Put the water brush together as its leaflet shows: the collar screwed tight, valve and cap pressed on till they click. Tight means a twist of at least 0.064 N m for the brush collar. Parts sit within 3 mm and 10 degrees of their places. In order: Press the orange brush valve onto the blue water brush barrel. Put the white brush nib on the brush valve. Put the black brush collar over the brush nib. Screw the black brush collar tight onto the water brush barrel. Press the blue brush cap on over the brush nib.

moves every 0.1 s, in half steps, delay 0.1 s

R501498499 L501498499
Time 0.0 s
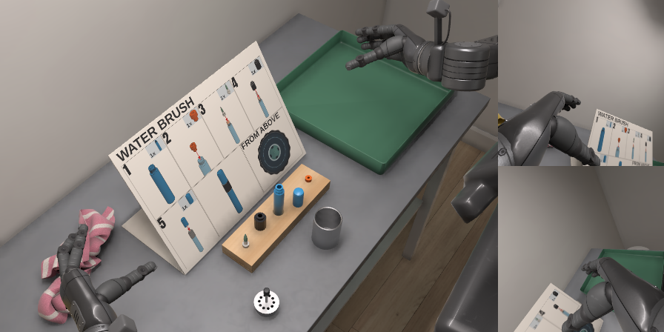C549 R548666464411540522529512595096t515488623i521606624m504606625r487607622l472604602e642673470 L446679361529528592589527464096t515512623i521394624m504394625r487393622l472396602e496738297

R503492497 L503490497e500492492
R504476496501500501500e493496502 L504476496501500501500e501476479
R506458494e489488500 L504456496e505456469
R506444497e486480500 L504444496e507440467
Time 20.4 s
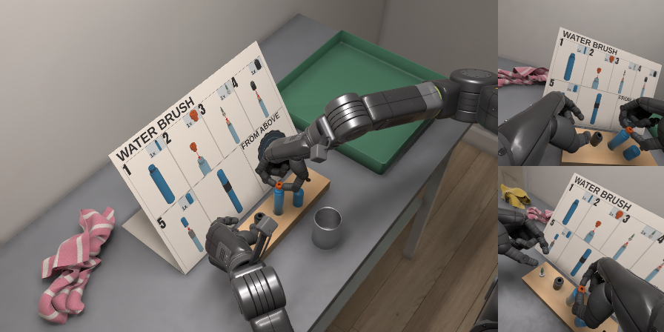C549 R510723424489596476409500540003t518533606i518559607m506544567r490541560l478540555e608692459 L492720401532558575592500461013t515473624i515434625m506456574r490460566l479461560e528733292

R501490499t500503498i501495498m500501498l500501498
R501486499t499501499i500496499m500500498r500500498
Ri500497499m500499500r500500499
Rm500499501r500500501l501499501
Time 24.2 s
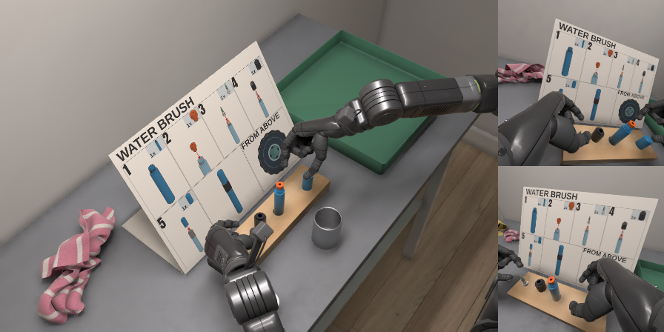C549 R521722438464582456422500562024t515520624i515574625m506544574r490540566l478539559e634693462 L493725401537558573589500455013t515473624i515434625m506456574r490460566l479461560e527732290

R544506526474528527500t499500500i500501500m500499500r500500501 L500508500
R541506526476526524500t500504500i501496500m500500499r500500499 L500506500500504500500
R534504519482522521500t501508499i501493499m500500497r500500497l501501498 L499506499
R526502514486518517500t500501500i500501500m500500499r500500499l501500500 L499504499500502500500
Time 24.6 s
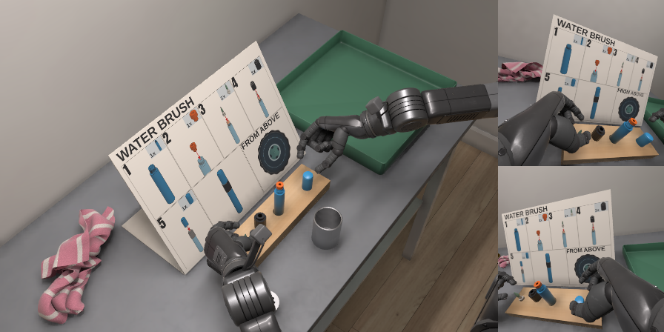C549 R529722444443566451435500576023t515520624i515573625m506543574r490540566l478539559e650694459 L493727401539558572588500453013t515473624i515434625m506456574r490460566l479461560e527732290

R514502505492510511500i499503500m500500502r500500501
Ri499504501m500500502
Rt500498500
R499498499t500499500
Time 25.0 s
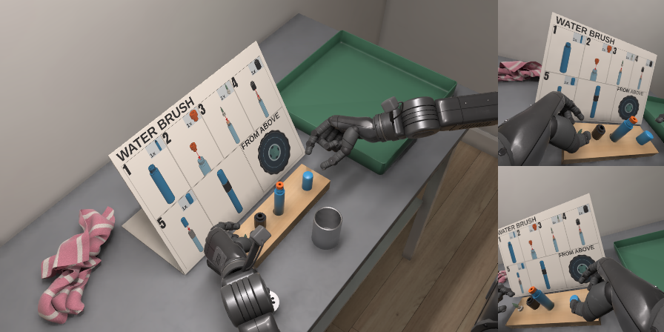C549 R532723446434557452441500581022t515521624i515573625m506543574r490540566l479539559e656695456 L493727402539558572588500452013t515473624i515434625m506456574r490460566l479461560e527731290

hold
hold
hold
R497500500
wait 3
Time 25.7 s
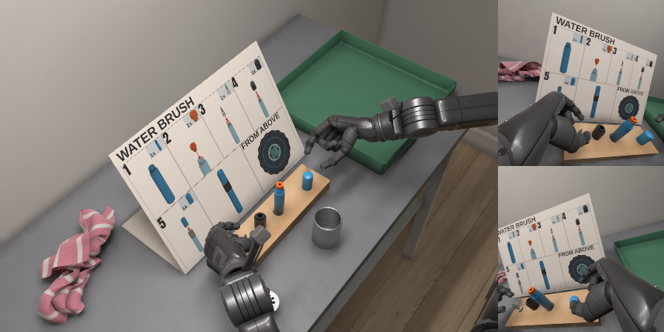C549 R531723446434557452441500581022t515521624i515573625m506543574r490540566l479539559e656695456 L493727402539558572588500452013t515473624i515434625m506456574r490460566l479461560e527731290

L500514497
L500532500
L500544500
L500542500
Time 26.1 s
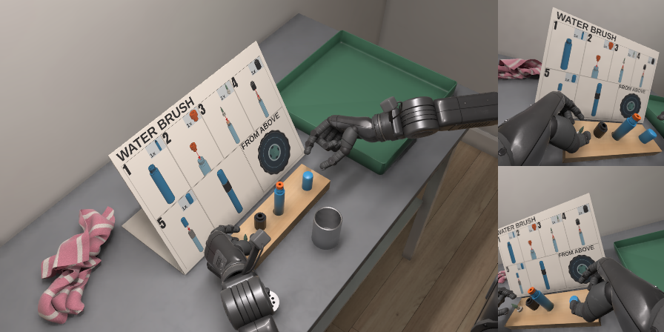C549 R531723446434557452441500581022t515521624i515573625m506543574r490540566l479539559e656695456 L493731402539558572588500452013t515473624i515434625m506456574r490460566l479461560e528732289

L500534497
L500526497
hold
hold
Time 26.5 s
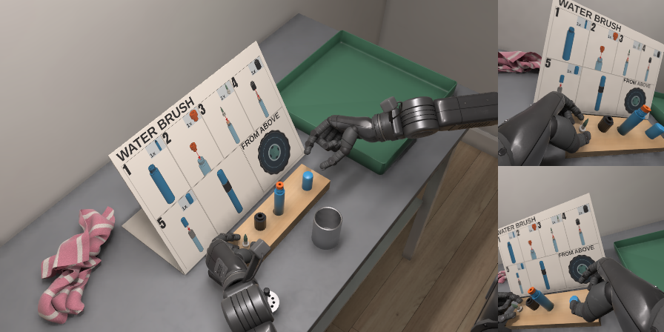C549 R531723446434557452441500581022t515521624i515573625m506543574r490540566l479539559e656695456 L493738402539558572588500452013t515473624i515434625m506456574r490460566l479461560e530733288

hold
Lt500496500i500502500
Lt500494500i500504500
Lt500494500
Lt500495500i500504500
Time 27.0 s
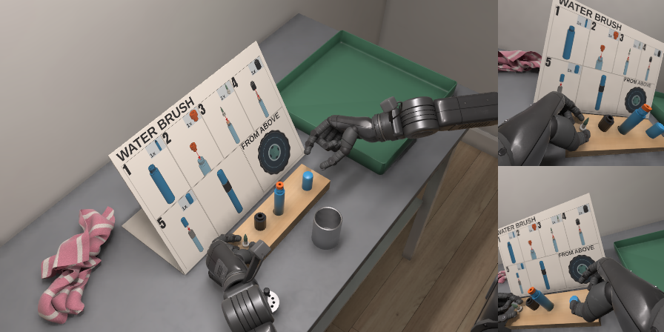C549 R531723446434557452441500581022t515521624i515573625m506543574r490540566l479539559e656695456 L493738402539558572588500452006t515468624i515437625m506457574r490460566l479461560e530733288

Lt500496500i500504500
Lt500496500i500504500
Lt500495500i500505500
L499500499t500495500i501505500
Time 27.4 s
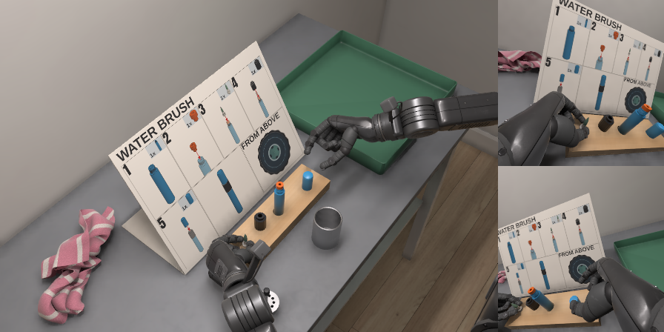C549 R531723446434557452441500581022t515521624i515573625m506543574r490540566l479539559e656695456 L493738402539558572588500452000t515463625i516442626m506457574r490460566l479461560e530733288

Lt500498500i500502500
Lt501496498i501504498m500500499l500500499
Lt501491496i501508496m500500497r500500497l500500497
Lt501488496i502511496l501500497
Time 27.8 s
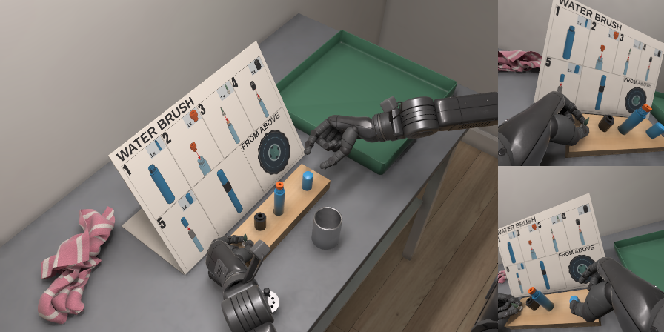C549 R531723446434557452441500581022t515521624i515573625m506543574r490540566l479539559e656695456 L493738402539558572588500452000t515462624i516443625m506456573r490460565l478461558e530733288

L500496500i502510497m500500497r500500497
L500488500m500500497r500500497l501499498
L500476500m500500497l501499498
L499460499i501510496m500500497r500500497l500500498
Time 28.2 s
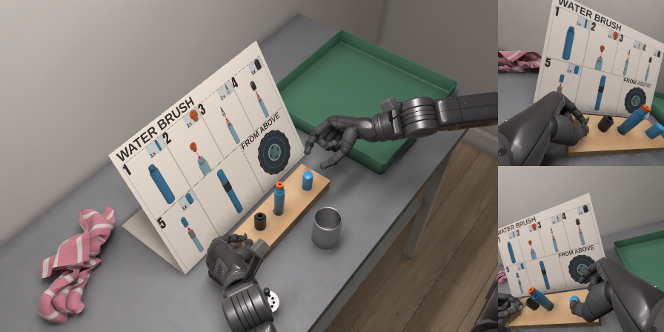C549 R531723446434557452441500581022t515521624i515573625m506543574r490540566l479539559e656695456 L493736402539558572588500452000t515461624i517443625m506456569r490460561l479460555e530733288

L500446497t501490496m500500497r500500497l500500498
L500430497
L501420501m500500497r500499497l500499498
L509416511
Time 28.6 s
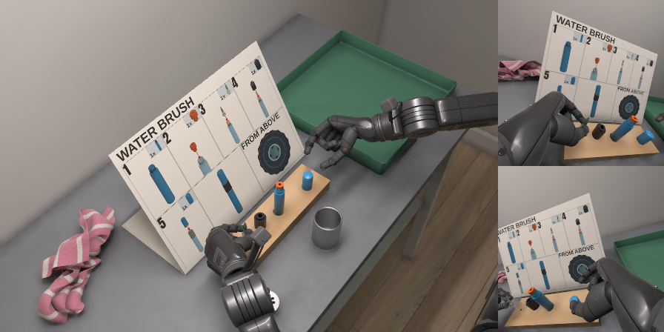C549 R531723446434557452441500581022t515521624i515573625m506543574r490540566l479539559e656695456 L493726402539558572588500452000t515462624i516444625m506456567r490460559l479460553e527732290

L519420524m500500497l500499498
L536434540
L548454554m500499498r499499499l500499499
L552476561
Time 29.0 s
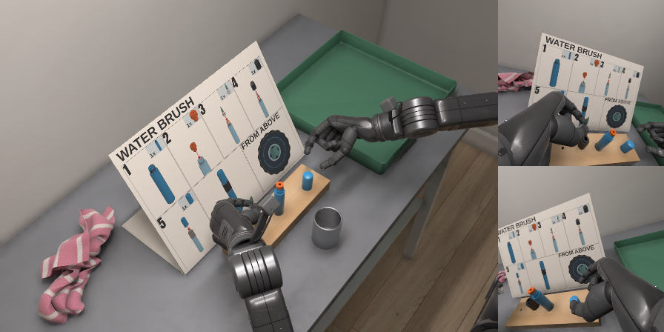C549 R531723446434557452441500581022t515521624i515573625m506543574r490540566l479539559e656695456 L499711409539558572588500452000t515462624i516444625m506456563r490459557l478459551e523729301

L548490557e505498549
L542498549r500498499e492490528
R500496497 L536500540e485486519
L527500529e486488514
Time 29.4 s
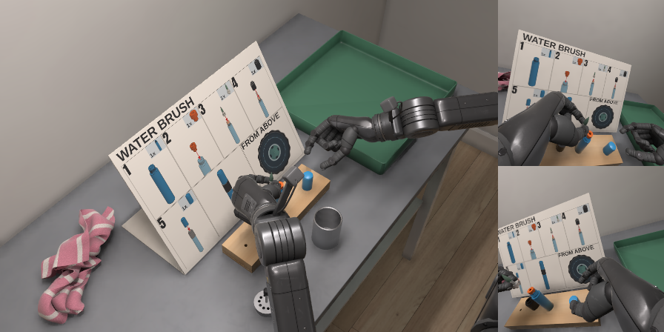C549 R531723446434557452441500581022t515521624i515573625m506543574r490540566l479539559e656695456 L507710419539558572588500452000t515462624i516444625m506455563r490457556l478458551e523729308

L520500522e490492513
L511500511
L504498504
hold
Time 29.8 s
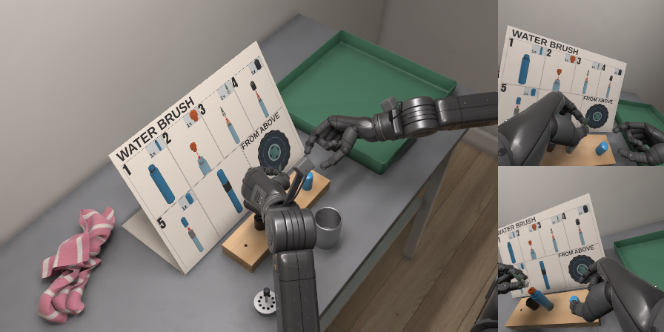C549 R532723446434557452441500581022t515521624i515573625m506543574r490540566l479539559e656695456 L510710423539558572588500452000t515462624i516444625m506455563r490457556l478458551e521727310

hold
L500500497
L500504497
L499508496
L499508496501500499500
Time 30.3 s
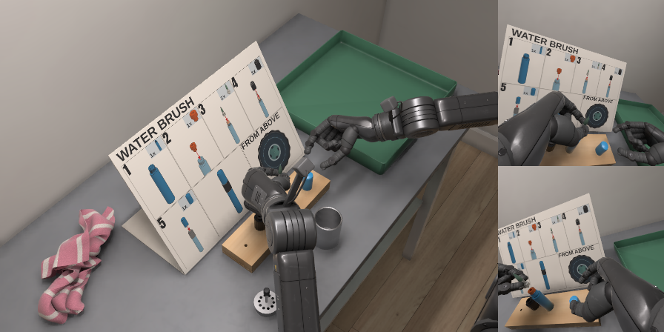C549 R532723446434557452441500581022t515521624i515573625m506543574r490540566l479539559e656695456 L510711423539558572588500452000t515462624i516444625m506455563r490457556l478458551e522727310

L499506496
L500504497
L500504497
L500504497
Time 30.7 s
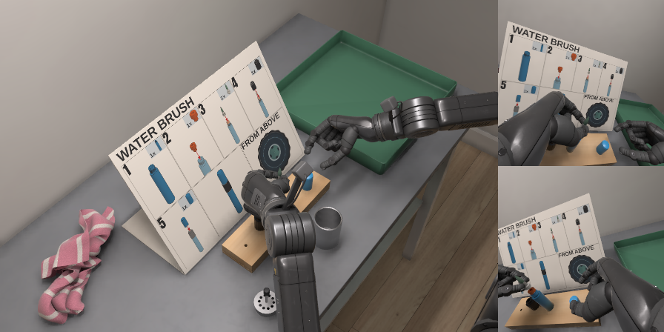C549 R532723446434557452441500581022t515521624i515573625m506543574r490540566l479539559e656695456 L510712423540557572588500452000t515462624i516444625m506455563r490457556l478458551e522728309

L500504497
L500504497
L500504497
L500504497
